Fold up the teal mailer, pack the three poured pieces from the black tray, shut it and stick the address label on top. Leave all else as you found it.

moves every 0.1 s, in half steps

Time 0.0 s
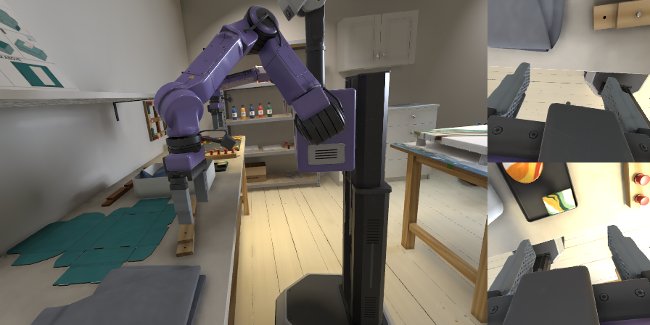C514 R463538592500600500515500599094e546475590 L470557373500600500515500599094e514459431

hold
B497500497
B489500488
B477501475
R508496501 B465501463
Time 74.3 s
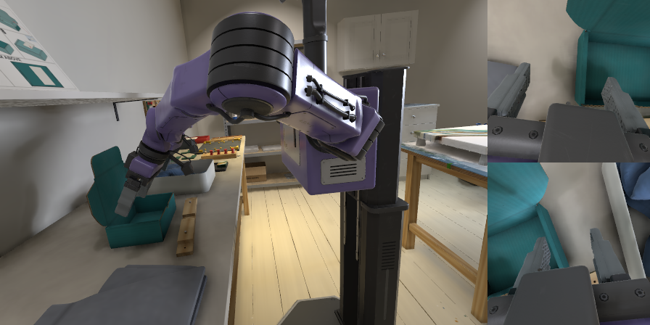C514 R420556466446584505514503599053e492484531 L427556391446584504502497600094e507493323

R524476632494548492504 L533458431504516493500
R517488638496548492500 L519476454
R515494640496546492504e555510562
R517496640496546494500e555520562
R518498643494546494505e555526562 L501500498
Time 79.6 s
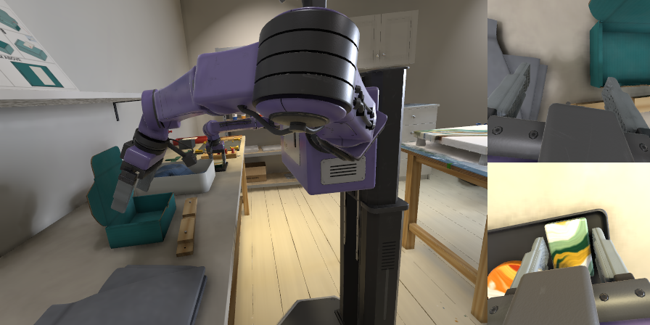C514 R457588589502595532600499496058e540532568 L433550381449586509509495599094e517496314

hold
hold
hold
R500500500500500500486
hold
hold
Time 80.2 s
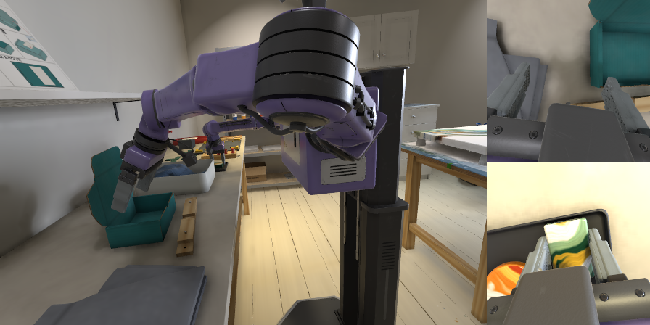C514 R457588589502595532600499496049e539532568 L433550381449586509509495599094e517496314

hold
R502492501500494500492
R502478501500484500500
R500464500500472500500
R498452499500462500500
R491452495500458500500
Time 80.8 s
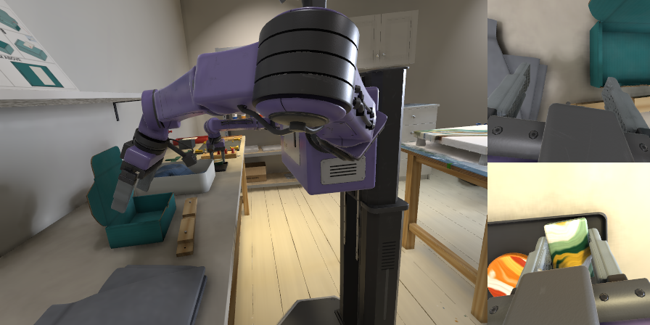C514 R457585589499595532600499506049e542535568 L433550381449586509509495599094e517496314

R481462487500456500500
R469476479500454500500
R460488474500454500500
R453494470500454500500 L500500500
R452496467500454500500
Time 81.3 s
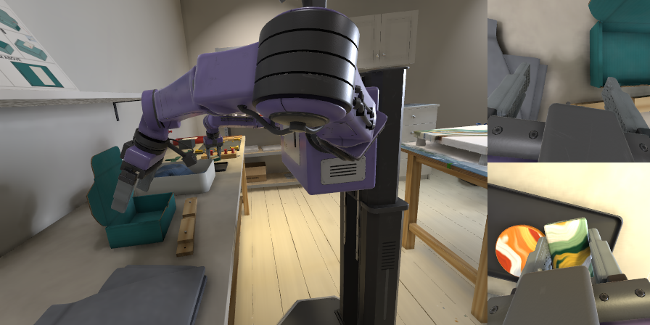C514 R451579585488595530591499541049e541534568 L433550381449586509509495599094e517496314

R452498467499454502500
R452498467499454502500
R452498467499454502500
R452498467500454500500
R456498468500458500500
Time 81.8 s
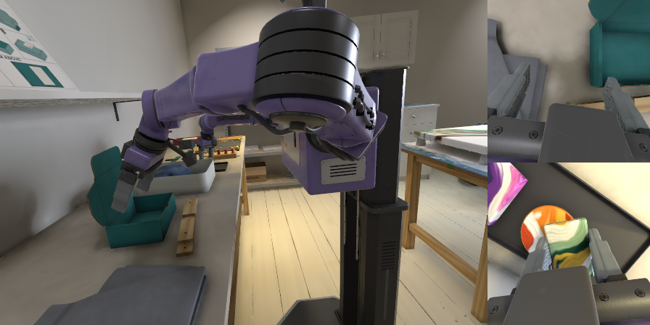C514 R441578579479595524575499566049e536527568 L433550381449586509509495599094e517496314

R463498473498464499500
R473498480498474499500
R485498489
R493498496499494502500
hold
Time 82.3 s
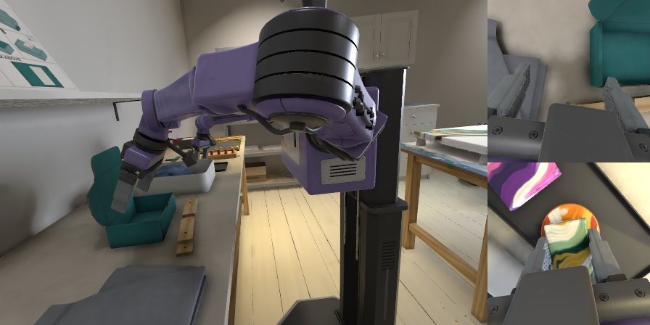C514 R435578574475595519559499581049e532522568 L433550381449586509509495599094e517496314

hold
hold
R492520506
R483536513
R485542514
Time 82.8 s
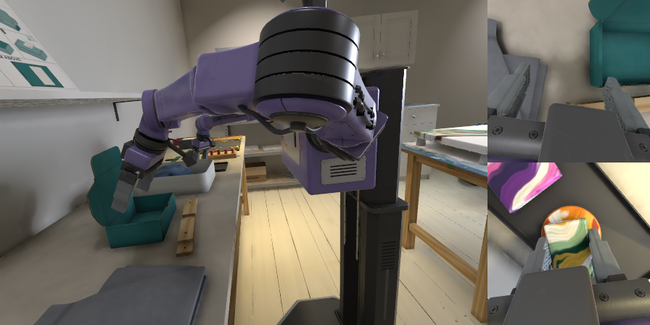C514 R434581575474595519559500581049e531520568 L433549381449586509509495599094e517496314

R489534509
R497520503
R499510502500500500540
R500504500500500500540
R500502500500500500530
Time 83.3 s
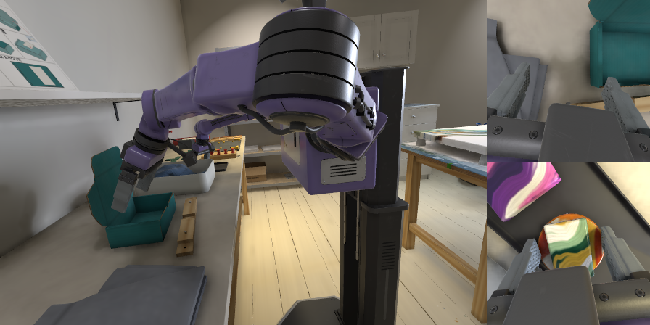C514 R432585576474595519559500581089e529517567 L433549381449586509509495599094e517496314

hold
hold
hold
R501500498
R501508498
R500514500
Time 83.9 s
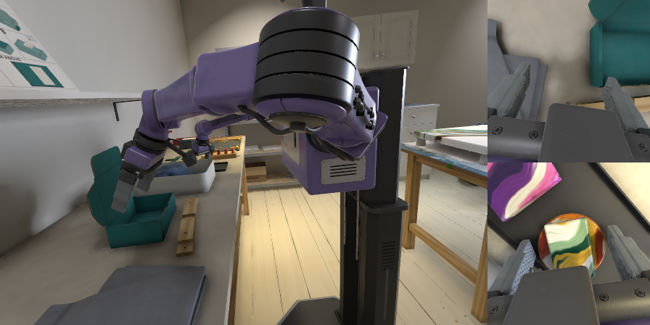C514 R432586576474595519559500581094e529517567 L433550381449586509509495599094e517496314

R502518501
R500514500
hold
hold
hold
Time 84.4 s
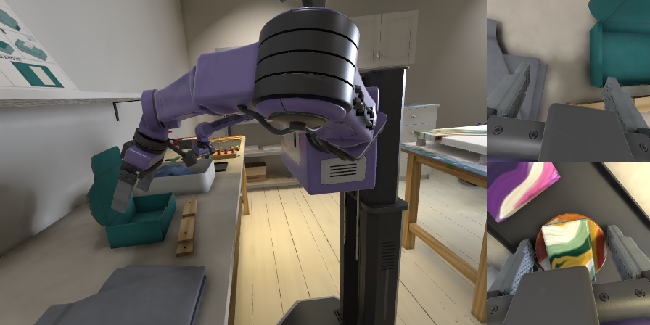C514 R432588576474595519559500581094e528517567 L433550381449586509509495599094e517496314

R500500500500500500490
hold
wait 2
R500496500500498500494
R497472501500490500500
R489446503500478500500
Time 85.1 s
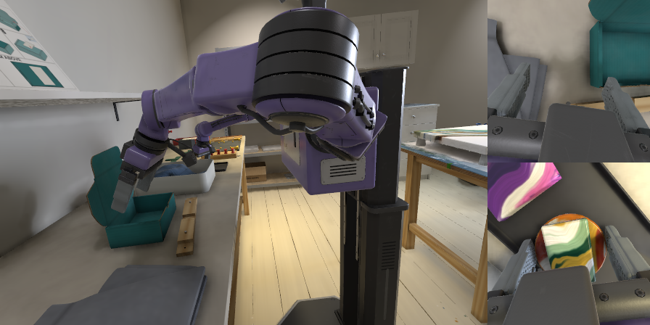C514 R432587576474595518557500582088e528517567 L433550381449586509509495599094e517496314

R460438506500468500500
R427450510500462500500
R396468514500460500500
R382480514500460500500
R387488511501464503500
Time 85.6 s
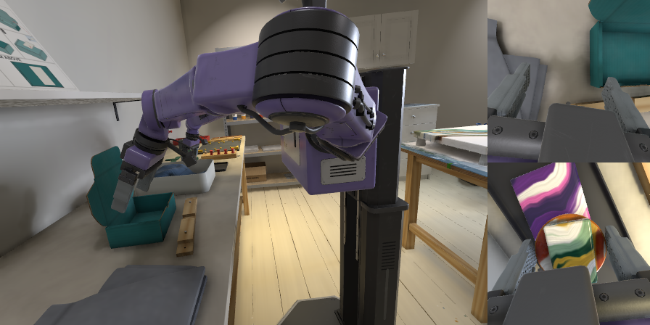C514 R415578579471595510533500595088e515507561 L433550381449586509509495599094e517496314

R407494507501470503500
R442496504501480503500
R472498503
R491498501
hold
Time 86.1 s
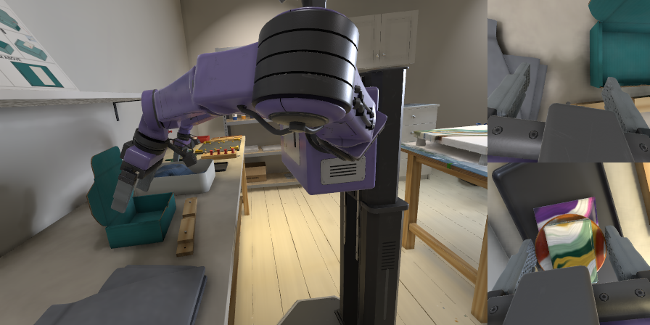C514 R405578579469595507522500598088e501507553 L433550381449586509509495599094e517496314

hold
R487514502499500502500
R475528504
R475534504
R485530501
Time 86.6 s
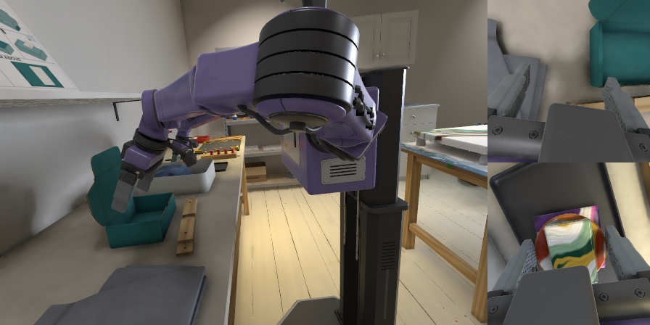C514 R402582580469595507521500598088e498510551 L433550381449586509509495599094e517496314

R496518501
R500508500499500502510
R500502500
hold
hold
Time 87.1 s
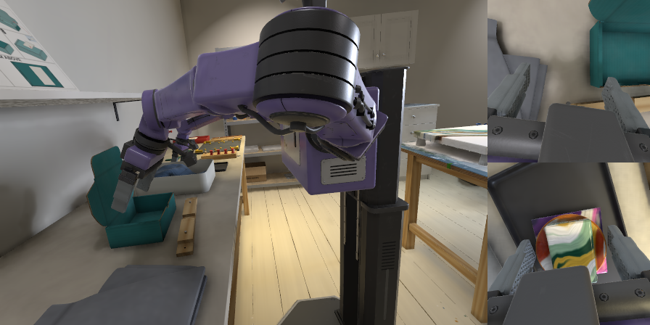C514 R402584580468595506522501598094e497511550 L433550381449586509509495599094e517496314

R500502500
R502512501
R502522501
R500524500
R500518500
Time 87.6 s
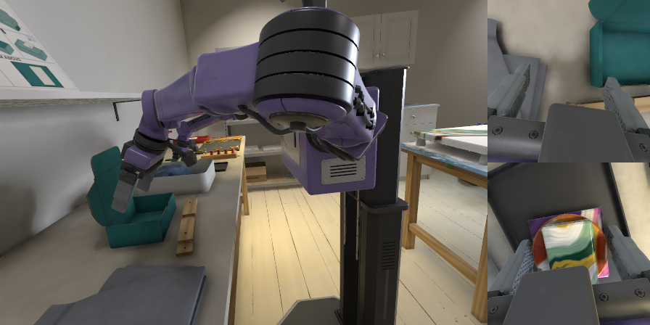C514 R402587580468595506521501598094e496513550 L433550381449586509509495599094e517496314

R500510500
hold
hold
hold
R500500500500500500490
hold
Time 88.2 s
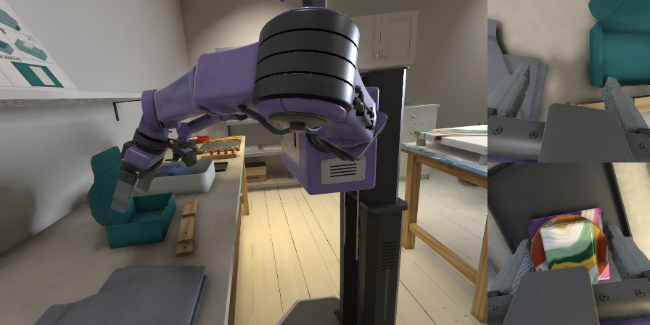C514 R402588580468595506521501598089e496513550 L433550381449586509509495599094e517496314

hold
hold
R503482499500500500492
R505450497500498500500e519482513
R513410494500496500500
R525380487500494500500
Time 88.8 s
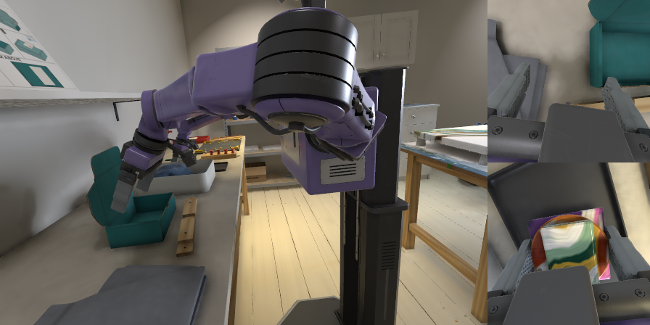C514 R402582580468594506521501598089e498511552 L433550381449586509509495599094e517496314

R539368477500494500500
R551370466500492500500
R558384445500492500500e580468539
R561402423501492498500e579480535
R557426399501492498500e566494528
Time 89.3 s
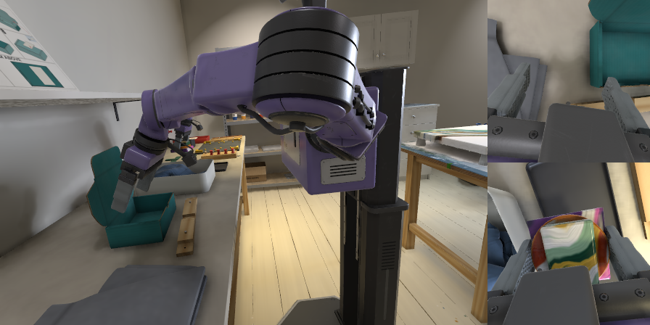C514 R412557572467594505516500599089e514502559 L433550381449586509509495599094e517496314

R548448379501492498500
R541470364499492497500
R536484358498492499500
R535490356498492499500
R535492356498492499500e500480494
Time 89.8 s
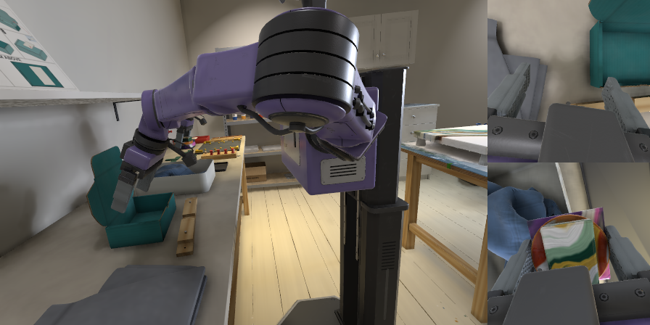C514 R420550548467594504511500599089e521500562 L433550381449586509509495599094e517496314

R533494355501492498500e487474487
R529496356501492498500
R523498354500492500500
R519500354498492499500
R513500353498492499500
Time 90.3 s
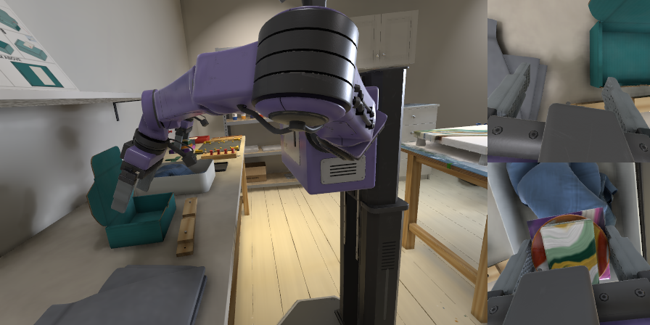C514 R426549515467594502505500600089e517492557 L433550381449586509509495599094e517496314

R511502352498492499500e446444440
R507502351498492499500e440450432
R507502351498492499500e438454425
R505502350498492499500e440454415
R505504350498492499500e440458408
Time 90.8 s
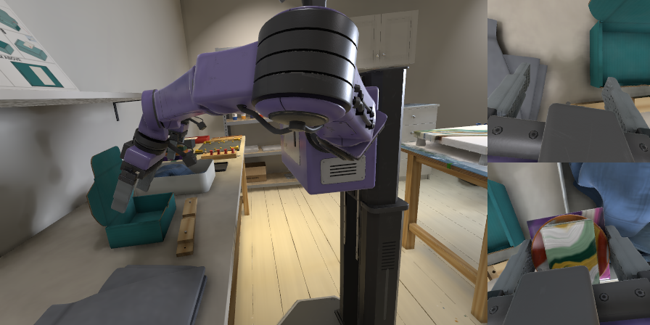C514 R428550485467595500500500600089e505481543 L433550381449586509509495599094e517496314

R503506351498492499500e440466400
R498508352500492500500e440476396
R491512354500492500500e440486389
R483518353e441498386
R476524355497492501500e442510384
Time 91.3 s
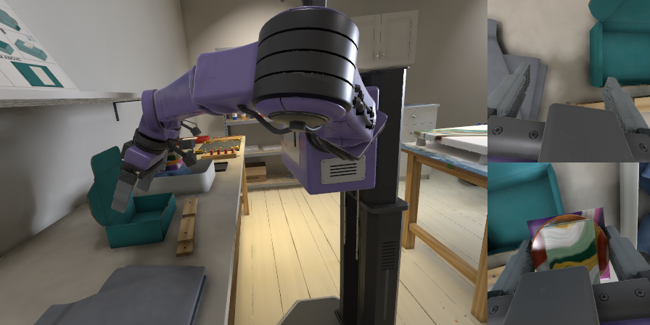C514 R427551455468595499495499600089e493476520 L433550381449586509509495599094e517496314

R469528359497492501500e446522383
R467526371497492501500e454530392
R469524391
R478518419497496501500
R488510454
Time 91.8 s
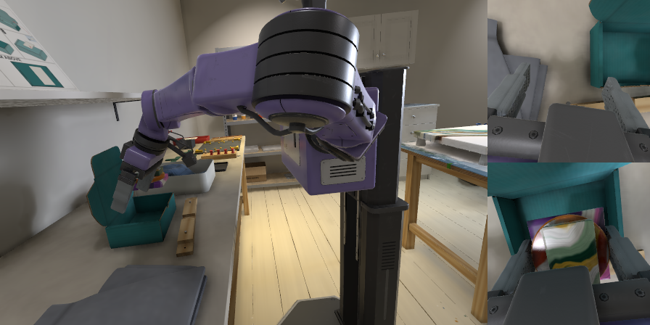C514 R421556432468595497491500600089e484481499 L433550381449586509509495599094e517496314

hold
hold
hold
hold
R488530498501500498500
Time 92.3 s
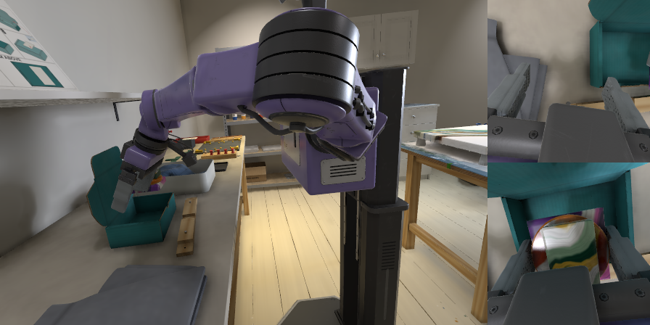C514 R420557428467594496490501600089e483482497 L433550381449586509509495599094e517496314

R478562497
R473600498503500499500e468554475
R475618498e468562477
R482618498
R487604500
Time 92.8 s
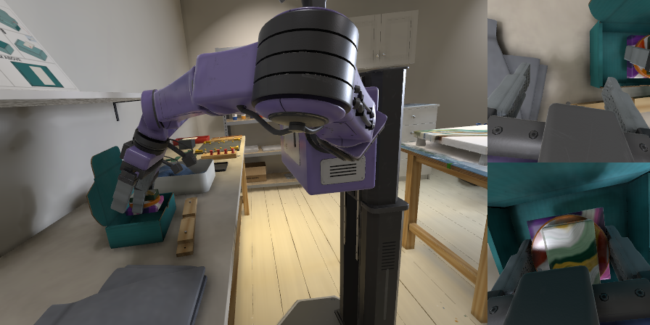C514 R416576427468595497490500600089e478492492 L433550381449586509509495599094e517496314

R494578500
R497554501
R502534501
R502520501
R502510501
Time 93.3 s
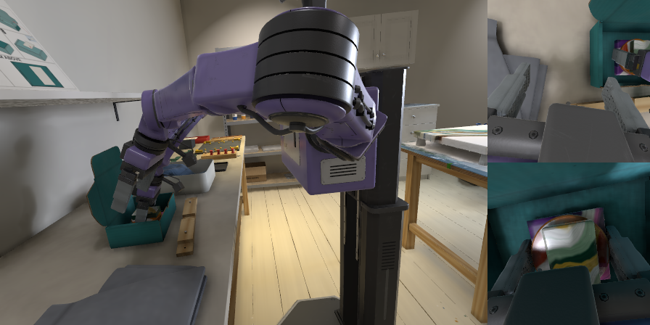C514 R415588427468595497490500600089e476497490 L433550381449586509509495599094e517496314

R500504500500498500510
hold
R500494500
R503460499e504484512
R504422501e512464521
